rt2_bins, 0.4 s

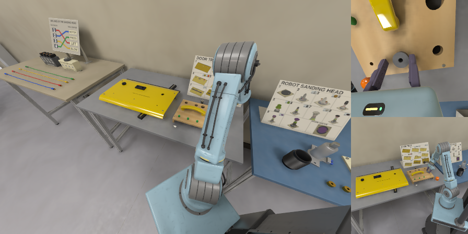R 339 -341 56, 33 26 -91, 62 -78 0, 48. Head -30 47. Camera 9 145 595, 59 -34 -73, -50 -87 0

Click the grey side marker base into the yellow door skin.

0 128 128 128 128 128 128 183 128 128
